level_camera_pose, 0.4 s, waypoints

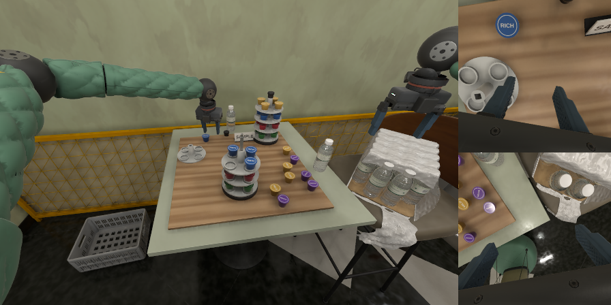R 477 264 458, 0 100 0, 99 0 -14, 110. L -86 435 772, 4 99 16, 97 0 -23, 54. Base. Camera 566, 0 59 81, 100 0 0
R619566365500600500599500486110 L479609443504599516597500477054 B500500500

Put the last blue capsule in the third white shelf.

L467622467512597521588500452054
